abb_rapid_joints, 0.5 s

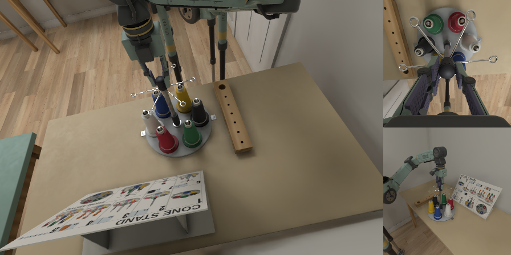R joints -34 109 63 111 62 107 99, 578 -175 272, 0 0 -100, -8 -100 0, 27. Torso joints 599. Base. Camera 973 -106 646, -50 -2 -87, 18 97 -13
MoveAbsJ [-33.9,108.7,63.0,111.0,61.8,106.7,98.5], vmax, fine, tool0;
g_MoveTo 27.3;
Set_torso [599.1];
Set_base [0.0,0.0,0.0];

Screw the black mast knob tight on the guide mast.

MoveAbsJ [-33.0,107.0,61.9,111.1,62.4,108.2,160.1], vmax, fine, tool0;
g_MoveTo 22.4;
Set_base [-0.2,0.1,0.0];
